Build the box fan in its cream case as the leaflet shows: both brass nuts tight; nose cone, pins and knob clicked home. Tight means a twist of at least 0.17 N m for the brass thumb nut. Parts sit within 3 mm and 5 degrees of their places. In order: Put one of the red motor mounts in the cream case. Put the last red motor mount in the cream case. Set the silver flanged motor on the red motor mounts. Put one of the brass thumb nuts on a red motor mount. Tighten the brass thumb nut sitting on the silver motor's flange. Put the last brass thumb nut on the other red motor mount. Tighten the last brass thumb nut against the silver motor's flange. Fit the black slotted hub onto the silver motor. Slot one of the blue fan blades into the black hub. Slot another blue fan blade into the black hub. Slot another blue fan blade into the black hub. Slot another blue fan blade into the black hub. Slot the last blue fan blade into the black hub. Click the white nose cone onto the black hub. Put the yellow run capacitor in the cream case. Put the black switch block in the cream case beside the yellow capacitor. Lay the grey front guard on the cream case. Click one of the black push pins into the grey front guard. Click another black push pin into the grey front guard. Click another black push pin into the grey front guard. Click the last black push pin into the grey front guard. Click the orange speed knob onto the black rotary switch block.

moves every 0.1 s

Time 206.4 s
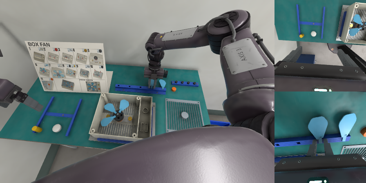C558 R523655355496594467599500490021e564547328 L404590291500600501599500488110e379512221

hold
hold
R501497499
R501486499
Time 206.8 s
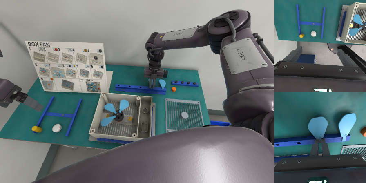C558 R523655355496594467599500490009e564547327 L404590291501600501599500488110e379512221

R500473499500499500500
R499459497500497500500
R497450493500492500500
R493452486500479500500
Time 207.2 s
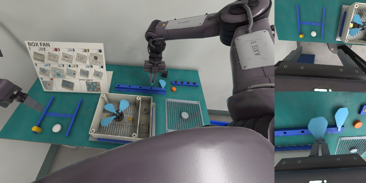C558 R522638354498595468600501495009e568538326 L404590291500600501599500488110e379512221

R487461478500465500500
R484475475501458499500
R483486474501457499500
R482494474500456500500
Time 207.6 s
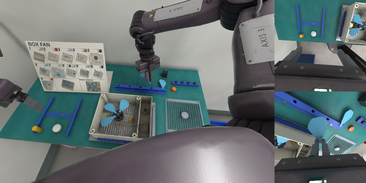C558 R515626345517595474585500553009e559526325 L404590291501600501599500488110e379512222

R482498475500456501500e472484497
R483499475501456502500e474483495
R482499476501456502500
R481500476500456502500
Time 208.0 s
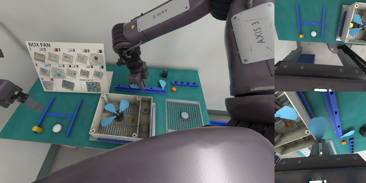C558 R507626334528595491532500595009e548520323 L404590291501600501599500488110e379513222

R480500476500456502500
R480499476500456502500
R479499475500456501500
R479499475499456501500
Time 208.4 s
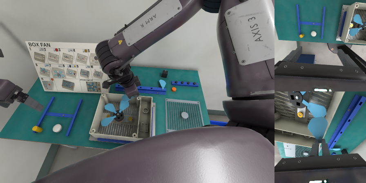C558 R497626323526596510464500593009e538514319 L404590292501600501599500488110e379513222

R478500475499456501500e480489489
R478500475499456502500e481488488
R478500474499456501500e484490489
R478499474499456501500
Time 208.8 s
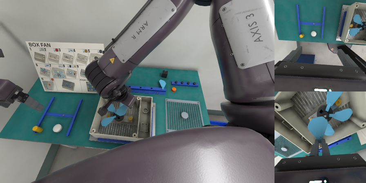C558 R487627312513596523413500549009e530510314 L404590292501600501599500488110e379513222

R478501474498456501500
R479509474498458501500
R481517476499462500500
R489521485500477500500
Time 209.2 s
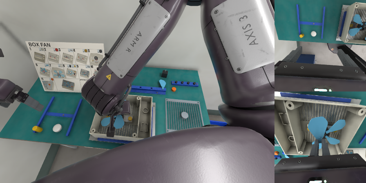C558 R477630302497597524401500487009e523509311 L404590292500600501599500488110e379512222

R496521494500492501500
R500515499499498501500
R502508500
hold
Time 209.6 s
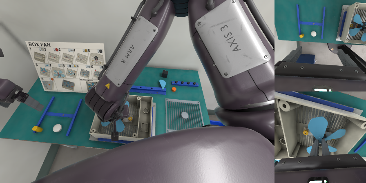C558 R476637300495597523402500479009e520514312 L404590292501600501599500488110e379512222

hold
hold
hold
R501500500501500500500
